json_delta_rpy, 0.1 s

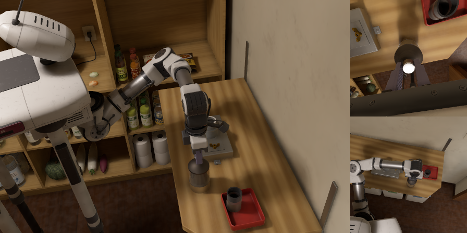R 499 -347 148, 0 0 -100, -32 -95 0, 25. Base. Camera 143 -1059 1007, 29 70 -65, 89 -44 -8

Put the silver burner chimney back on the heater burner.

{"arm": {"position": {"x": -0.1, "y": 0.1, "z": 2.7}, "grip": 0.01}}
